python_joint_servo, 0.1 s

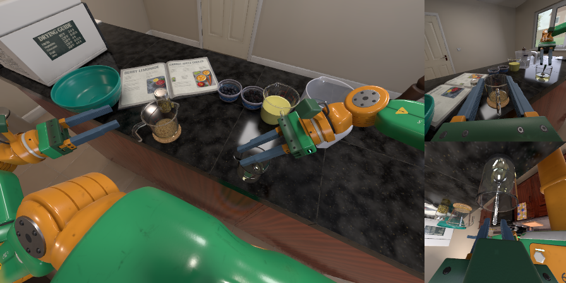R joints 109 27 -117 89 -17 61 -90, 303 40 123, -41 67 -62, -85 -52 0, 24. L joints -44 30 79 93 138 -89 105, 238 377 156, 87 -49 -4, -49 -87 1, 50. Torso joints 905. Camera 114 32 459, 48 23 -85, 44 -90 0
right.servo_j([1.903, 0.467, -2.049, 1.554, -0.289, 1.058, -1.571])
right.gripper.move(0.024)
left.servo_j([-0.764, 0.516, 1.376, 1.622, 2.403, -1.550, 1.827])
left.gripper.move(0.050)
torso.move(0.905)

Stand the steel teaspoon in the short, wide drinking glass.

right.servo_j([1.925, 0.487, -2.041, 1.528, -0.284, 1.114, -1.567])
right.gripper.move(0.032)
left.servo_j([-0.764, 0.515, 1.377, 1.623, 2.403, -1.550, 1.827])
